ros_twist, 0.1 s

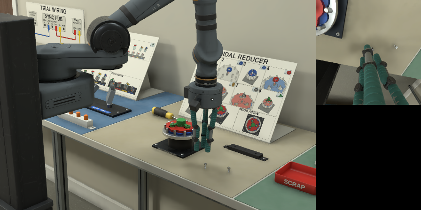R 418 -257 70, 0 1 -100, 87 -49 -1, 24. Base. Camera -650 -1079 655, 69 65 -32, 69 -72 1

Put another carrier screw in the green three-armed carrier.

twist: {linear: {x: -0.016, y: -0.047, z: -0.049}, angular: {x: 0.00, y: 0.00, z: 0.00}}
gripper: {position: 0.024}
cmd_vel: {linear: {x: 0.000, y: 0.000}, angular: {z: 0.00}}
